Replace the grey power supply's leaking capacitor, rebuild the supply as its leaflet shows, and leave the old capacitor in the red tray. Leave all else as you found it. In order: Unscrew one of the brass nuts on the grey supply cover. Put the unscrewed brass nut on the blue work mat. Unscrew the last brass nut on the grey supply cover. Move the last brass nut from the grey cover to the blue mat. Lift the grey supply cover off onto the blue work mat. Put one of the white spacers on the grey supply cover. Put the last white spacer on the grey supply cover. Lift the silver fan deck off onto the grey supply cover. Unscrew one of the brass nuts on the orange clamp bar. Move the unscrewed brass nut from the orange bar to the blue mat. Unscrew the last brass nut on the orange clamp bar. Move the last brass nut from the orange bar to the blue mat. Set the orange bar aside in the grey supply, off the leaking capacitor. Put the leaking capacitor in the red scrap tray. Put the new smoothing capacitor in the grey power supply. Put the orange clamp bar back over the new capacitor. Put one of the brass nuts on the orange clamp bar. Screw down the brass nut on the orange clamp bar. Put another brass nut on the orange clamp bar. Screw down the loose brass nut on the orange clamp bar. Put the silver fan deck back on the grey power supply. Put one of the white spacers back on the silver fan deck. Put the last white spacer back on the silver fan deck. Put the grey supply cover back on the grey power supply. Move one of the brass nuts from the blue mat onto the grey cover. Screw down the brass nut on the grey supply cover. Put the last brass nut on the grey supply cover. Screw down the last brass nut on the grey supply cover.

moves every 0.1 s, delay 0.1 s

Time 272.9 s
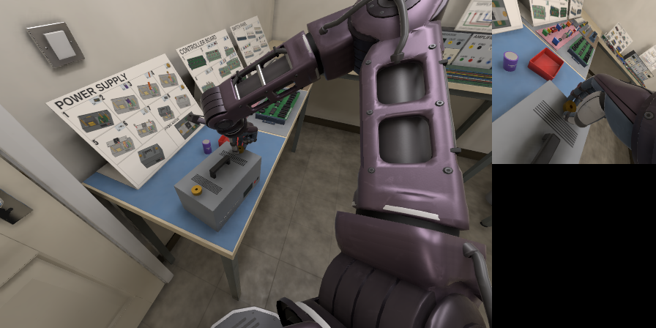C546 R495587354500600500539500592018t513524604i520554605m505554605r492534554l482533549e545511320 E469546

R499500498500451500500t500507498r500500498l501500498e558540500
R499500498500447500500t500508498i499494499m500494498r500500498e563555499
R499499499500446501500t501509497i499493498r500500498l500500498e554558495
R500499499500446501500t501510497i499492498m500493497r500500498l500500498
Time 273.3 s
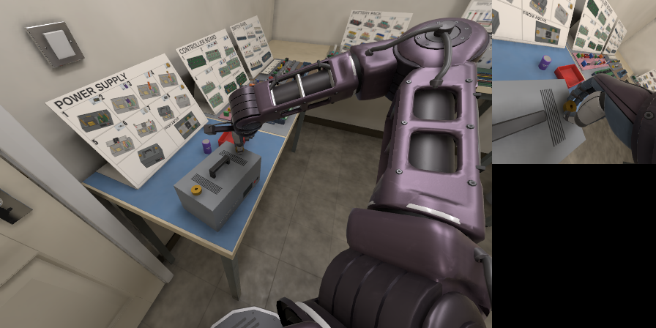C546 R495586353501600499471501596017t513525604i520555606m505554605r492534551l483533546e569529320 E469546

R500499499501445501500t501511497r499500498
R500499498501447500500r499500498l500500498
R499499499500447500500r500501498e506517500
R500500499500447500500l500501499
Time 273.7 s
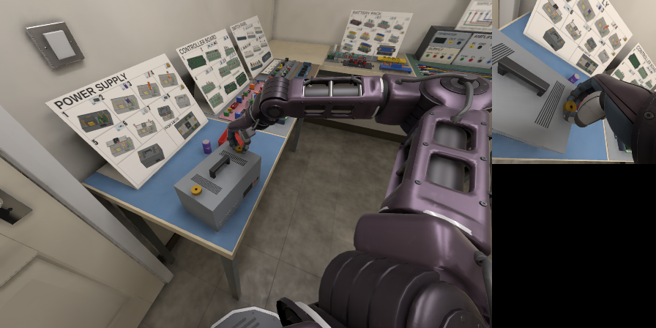C546 R495586353501600500414501552017t513525604i520554605m505554605r492534549l482533544e576537317 E469546

R500500499500446501500
R500499498500445501500
R499499498500446500500t500511497r499501499l500501499e470501518
R499500498500452500500
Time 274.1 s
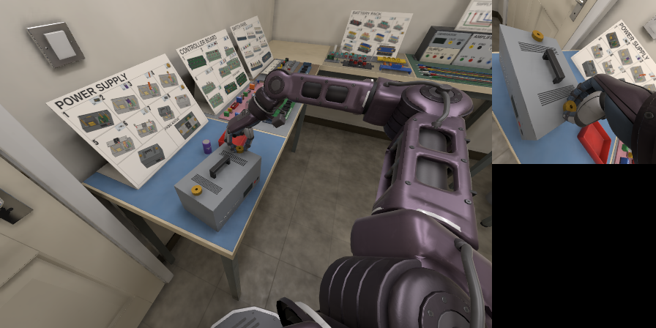C546 R495586354500600499402500482017t513525604i520554606m505554605r492535548l482534544e569540323 E469546

R499499498501459501500
R499500498500464501500m500495498r500501499e471493511
R500499498500475500500t499510497i499494498e477487507
R500499498501488499500i499495498m500496499
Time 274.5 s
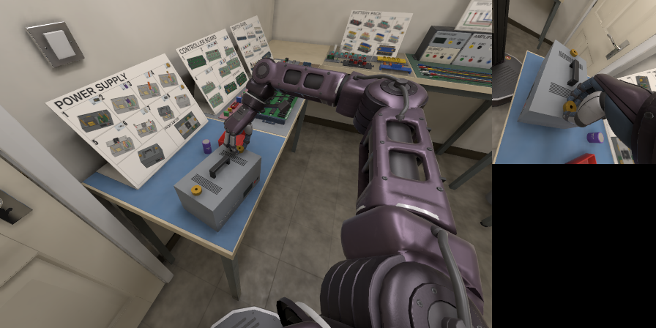C546 R495586353500600499426499433017t513524604i520553605m505553605r491536547l482535543e558538327 E469546

hold
Rt500509498i500496499m500497499
Rm500496499
R499499499500501500500t501506498i500497499m500497499
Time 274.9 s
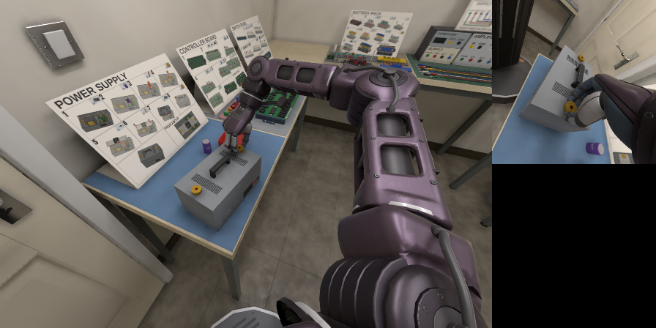C546 R495586353500600500430500429017t512524604i520553605m505554605r492536547l482535543e557537327 E469546

R499499499500503500500t500501500i499499500m500499500
R500499499500511500500t500499500i499502500m500502500
R500499499500530500500t500497500i499503500m500503500
R500500499500547500500t500498500e538497482
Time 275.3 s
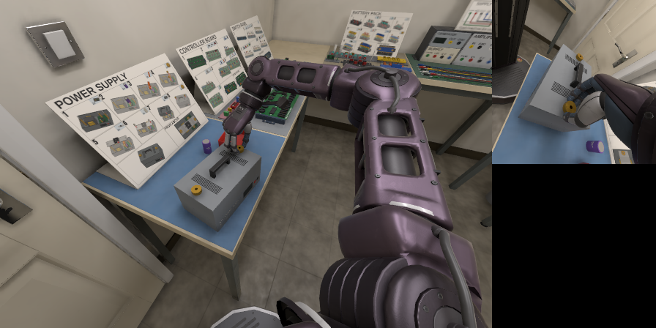C546 R495586354500600500423500436020t512522604i520555605m505555605r492536547l482535543e561537326 E469546

R500499498500555500500
R500499498501556500500m500501500
R499499498500554501500
R498499498500551501500e519499487
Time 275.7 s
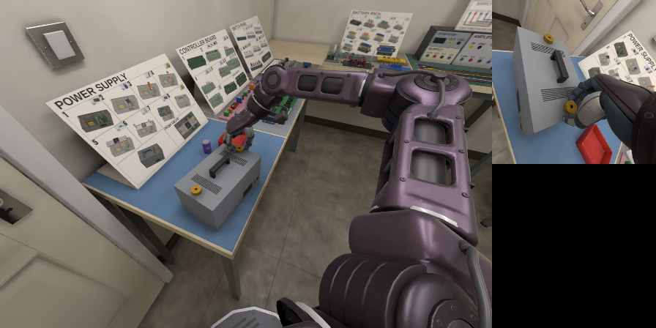C546 R495586354501600500400501504024t512521604i519557605m505557605r492536547l482535543e574535319 E469546

R499499498500549501500e509504494
R499499499500549500500m500501500r500499502l500499502e503509500
R499499500500551500500i500501500
R499500501500555500500
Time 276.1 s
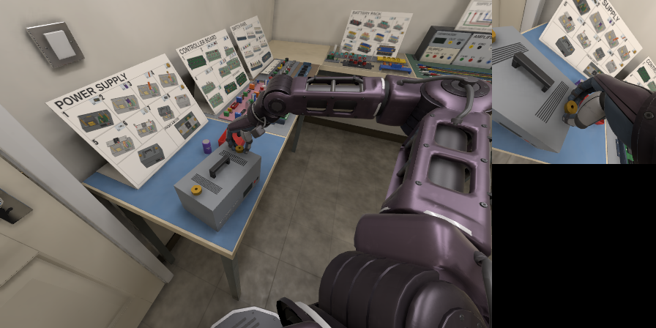C546 R495586353501600500419501559024t512520604i519557605m505558605r492536547l482535543e577537317 E469546

R499499501501557500500r500500501e471484514
R498499500501559500500e459471515
R498500499500559500500r500500502l500500501e446455511
R499500500500560500500r500498502e434443503
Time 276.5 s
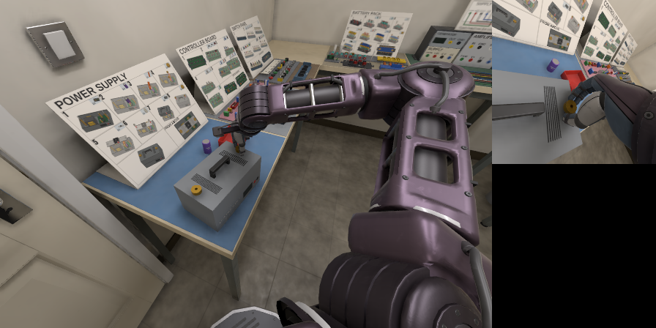C546 R495586353500600499481501598025t512520604i519558605m505558605r492535549l482534544e566531322 E469546

R500498500501552499500r500498503l500500501e438448495
R501497500501531499500r500499502l501500501
Rr500500502l500500502
R501499500500502500500l500500502
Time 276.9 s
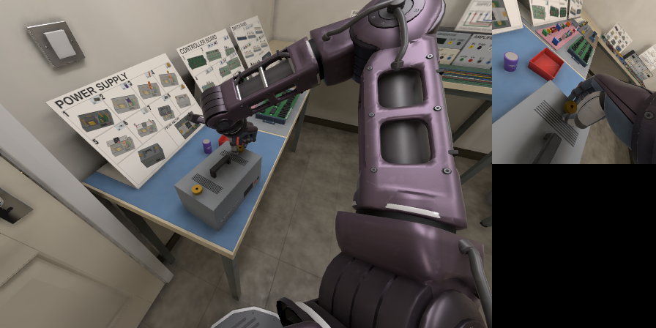C546 R495586354500600500546500589025t512520604i519558605m505558605r492533552l482534546e545513322 E469546

Rr500500502l500500502
Rt501504500i501497500m501496500r500500503l501499503
R499500498t501505500i501495500m501495500e498496498
R500500498500499500500m500495500e497493497
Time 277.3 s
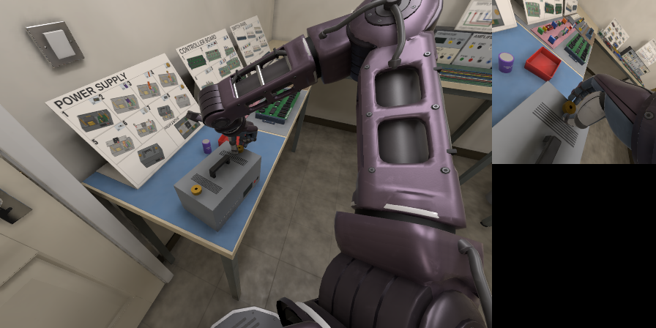C546 R495586354500600500547500588022t512522604i520557605m505557605r492534555l482533549e544513322 E469546

Rt501500500i500499500m500499500e498493497
R499500499500498500500t500505499i499498499m500497499r500500499e498494497
R499500499t500511497i499495498m500495497r500500498l500500498e499496498
R499499499500498500500t501515496i499493498m499493497r500500497e501498498
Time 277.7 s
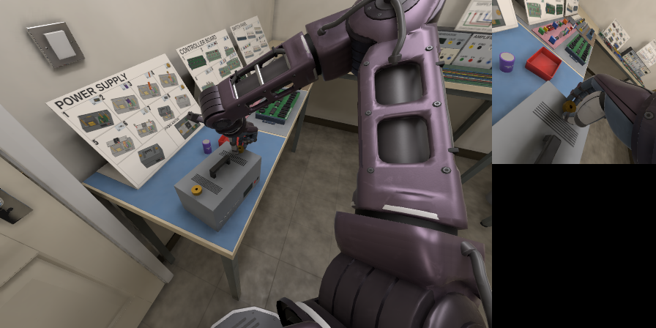C546 R495586354500600500545500589019t513523605i520555605m506555606r492534555l482533550e543510321 E469546

R500499499500489500500t501513496l501500498e510501498
R500499499500477500500t501513496i499493498r500500498l501500498
R500499499500464500500m500493498r500500498e540518500
R499499498500453500500r500500498l500500498e556536501
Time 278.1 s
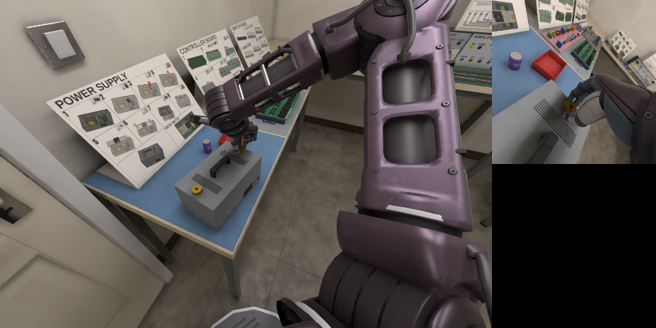C546 R495586354500600500532500595017t513525604i520554605m504554605r492534553l483533548e547511320 E469546

R499500499500447500500r500500498l500500498e563552500
R499500499500446501500e558557495
R500499499500446500500r500500498l500500498e545548491
R500499499501446500500
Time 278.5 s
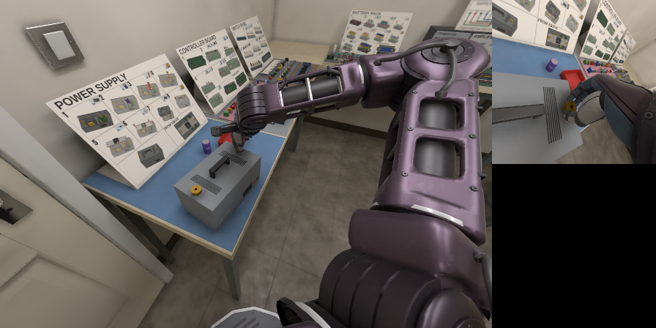C546 R494586353500600499457501590017t513525604i520554605m505554605r492533550l482533545e572532319 E469546

R500499499501446500500
R499499499501447500500t499512496r500501498l500501499
R499500499500447500500
R499500499500446500500
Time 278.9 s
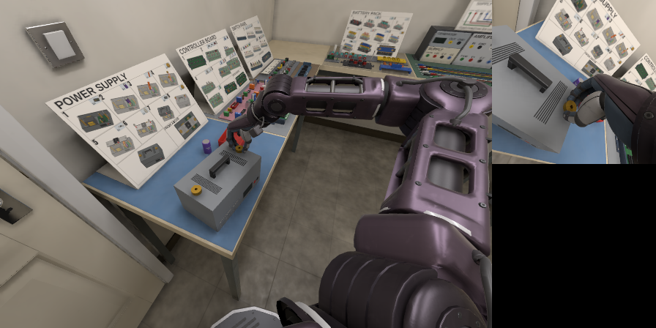C546 R495586353501600500408501540017t513525604i520554605m505554605r492534548l482533544e576538318 E469546

R499499499500445501500
R499499499500444501500
R499499498500450501500r499501499l500501500
R499499498500458500500e470500515
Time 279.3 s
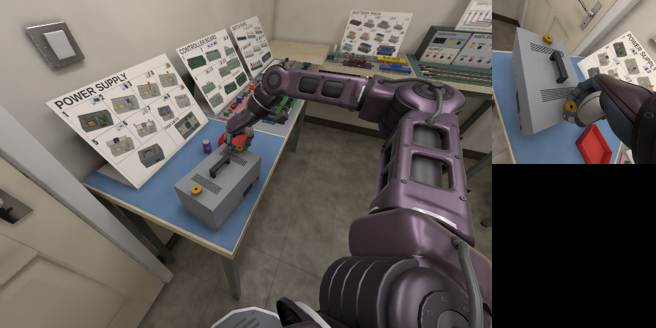C546 R495586354500600500405500468017t513525604i520554605m505554605r492534548l482534543e566540324 E469546

R499500498501465500500e472495512
R499499498501472500500e475487508
R499499498500484500500
hold
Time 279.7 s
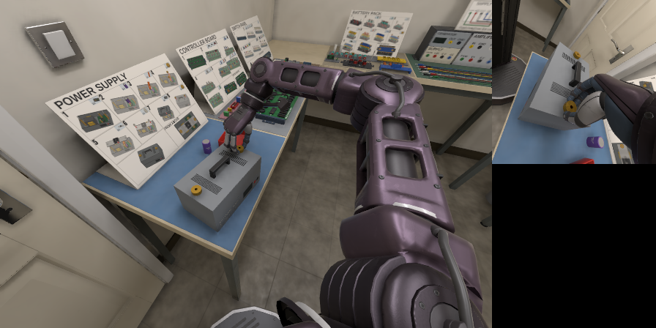C546 R495586353500600500428499430017t513524604i520553605m505553605r491535547l482535543e557537327 E469546

hold
R500499498501502499500t499511497i499496499m500496498r500501500
R500499498501508500500t499504499i500498500m500498499
R500499499501526500500t500499500i500501500m500501500r500499500
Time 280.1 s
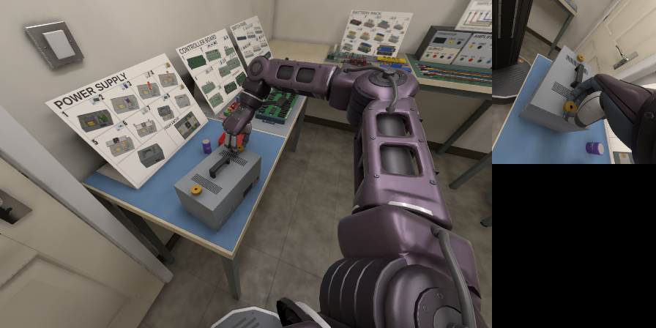C546 R495586353500600500428500430017t513524604i520553605m505553605r491535547l482535543e558537327 E469546

R500499499500544500500t500497500i500503500m500503500r500499500e534495484
R500499499500555500500m500502500
R500500498500557500500e535498480
R499499498500554501500t501500500
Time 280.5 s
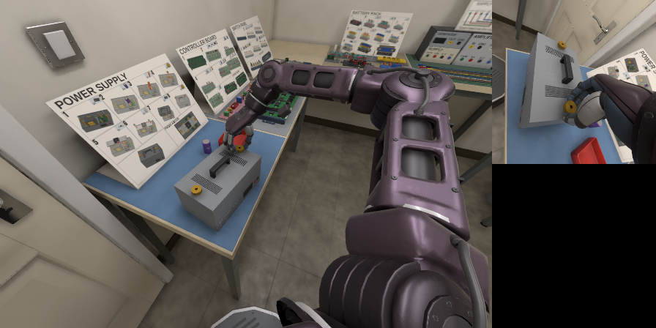C546 R495586354501600500402501482023t512521604i520556605m505556605r491535547l482535543e571536321 E469546

R499499499500551501500
R499499499500549500500e512501492
R499499499500549500500e506508498
R499500500500550500500m500501500
